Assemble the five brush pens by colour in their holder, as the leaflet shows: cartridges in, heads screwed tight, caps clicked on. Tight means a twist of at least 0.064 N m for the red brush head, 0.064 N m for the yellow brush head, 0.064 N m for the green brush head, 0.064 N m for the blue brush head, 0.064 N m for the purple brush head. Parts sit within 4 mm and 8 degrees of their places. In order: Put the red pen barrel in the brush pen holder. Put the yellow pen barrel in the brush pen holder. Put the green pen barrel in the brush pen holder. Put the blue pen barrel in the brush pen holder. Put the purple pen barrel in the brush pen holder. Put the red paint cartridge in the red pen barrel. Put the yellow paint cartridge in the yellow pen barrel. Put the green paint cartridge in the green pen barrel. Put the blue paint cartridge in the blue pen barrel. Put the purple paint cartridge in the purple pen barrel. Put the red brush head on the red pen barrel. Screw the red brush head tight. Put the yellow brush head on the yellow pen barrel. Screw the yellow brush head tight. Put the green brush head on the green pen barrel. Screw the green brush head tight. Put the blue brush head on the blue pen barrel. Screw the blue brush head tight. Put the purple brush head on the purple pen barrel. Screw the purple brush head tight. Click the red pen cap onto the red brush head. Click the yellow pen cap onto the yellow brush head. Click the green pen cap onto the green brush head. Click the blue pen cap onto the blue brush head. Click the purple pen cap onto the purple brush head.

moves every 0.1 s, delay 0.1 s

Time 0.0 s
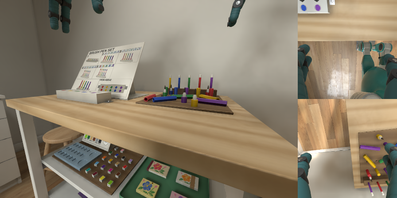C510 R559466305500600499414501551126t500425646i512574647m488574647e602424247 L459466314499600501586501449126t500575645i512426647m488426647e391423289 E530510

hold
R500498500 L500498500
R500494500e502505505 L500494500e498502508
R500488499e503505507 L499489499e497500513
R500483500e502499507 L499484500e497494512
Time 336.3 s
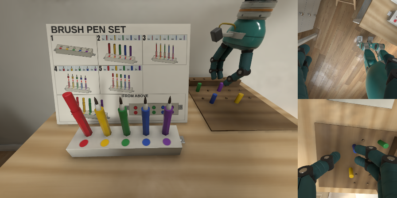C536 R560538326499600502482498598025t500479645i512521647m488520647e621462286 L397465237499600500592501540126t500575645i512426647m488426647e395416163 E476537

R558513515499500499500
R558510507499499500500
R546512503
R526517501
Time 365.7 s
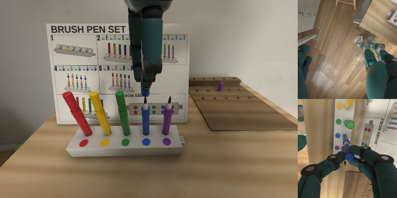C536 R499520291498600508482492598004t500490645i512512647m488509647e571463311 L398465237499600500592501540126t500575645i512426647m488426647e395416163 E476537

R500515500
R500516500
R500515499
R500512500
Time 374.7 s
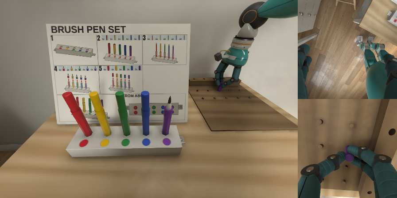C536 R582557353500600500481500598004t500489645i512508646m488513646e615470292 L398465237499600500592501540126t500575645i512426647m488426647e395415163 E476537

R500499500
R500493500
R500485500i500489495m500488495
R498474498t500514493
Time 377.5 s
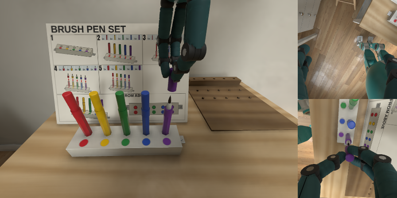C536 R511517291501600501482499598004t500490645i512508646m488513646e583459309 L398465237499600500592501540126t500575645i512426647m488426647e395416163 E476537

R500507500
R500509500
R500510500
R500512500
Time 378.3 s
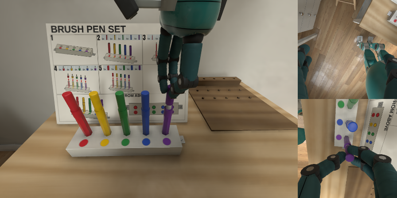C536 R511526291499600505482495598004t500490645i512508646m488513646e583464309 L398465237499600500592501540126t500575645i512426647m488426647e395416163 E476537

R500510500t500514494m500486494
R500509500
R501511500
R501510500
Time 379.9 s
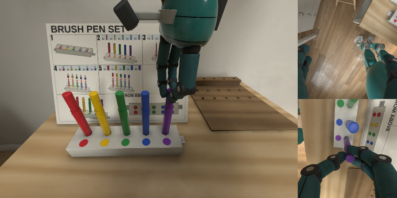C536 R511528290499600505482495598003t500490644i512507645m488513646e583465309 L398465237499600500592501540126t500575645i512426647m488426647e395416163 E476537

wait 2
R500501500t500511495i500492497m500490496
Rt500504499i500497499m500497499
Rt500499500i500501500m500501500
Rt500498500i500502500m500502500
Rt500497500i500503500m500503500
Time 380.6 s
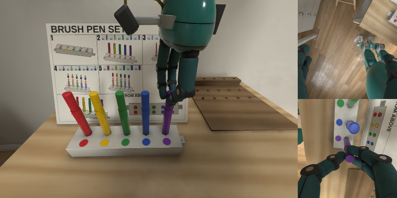C536 R511529290499600505482494598006t500488645i512509646m488514646e583466309 L398465237499600500592501540126t500575645i512426647m488426647e395416163 E476537

Rt500496500i500504500m500504500
Rt500487500i500517501m500513500
Rt500480501i500524501m500519500
Rt500484500i500519500m500514500
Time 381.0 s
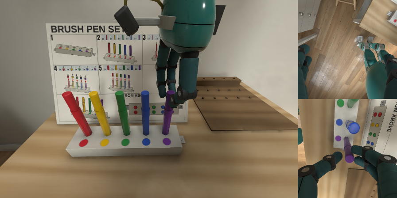C536 R511529290499600505482495598018t500483645i512514646m488520647e583466309 L398465237499600500592501540126t500575645i512426647m488426647e395416163 E476537

Ri500510500m500507500
Rt500496500
hold
R500498500
R500488500
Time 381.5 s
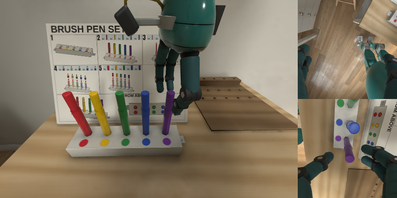C536 R511529290499600505482495598050t500466645i512533647m488533647e583466309 L398465237499600500592501540126t500575645i512426647m488426647e395416163 E476537

R500475500
R503466498
R509461495499500500500e509473496
R525459490498500500500
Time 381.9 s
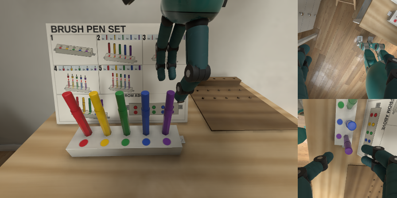C536 R512520290499600506482494598050t500466646i512533647m488533647e584461309 L398465237499600500592501540126t500575645i512426647m488426647e395416163 E476537

R541459486497500499500
R552468491497500499500
R554476498497500499500
R545485502
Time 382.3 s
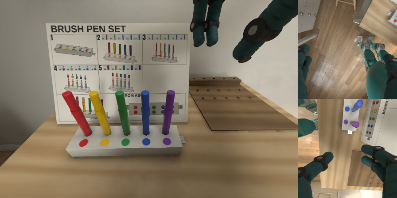C536 R524505286499600503482497598050t500466646i512533647m488533647e600449300 L398465237499600500592501540126t500575645i512426647m488426647e395416163 E476537

R531492504498499499500
R515497503
hold
R500500501
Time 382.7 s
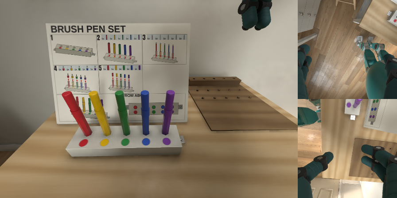C536 R541499287499600500481500598050t500466646i512533647m488533647e616444288 L397465237499600500592501540126t500575645i512426647m488426647e394416163 E476537

hold
hold
hold
hold
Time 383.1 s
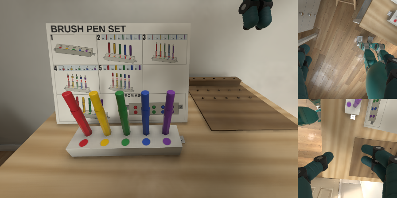C536 R541499287500600500481500598050t500466646i512533647m488533647e616444288 L398465237499600500592501540126t500575645i512426647m488426647e395416163 E476537

hold
hold
hold
hold
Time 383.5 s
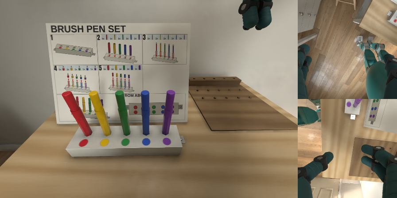C536 R541499287500600500481500598050t500466646i512533647m488533647e616444288 L398465237499600500592501540126t500575645i512426647m488426647e395416163 E476537

hold
hold
hold
hold
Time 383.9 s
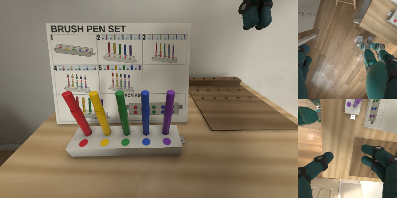C536 R541499287500600500481500598050t500466646i512533647m488533647e616444288 L398465237499600500592501540126t500575645i512426647m488426647e395416163 E476537

done
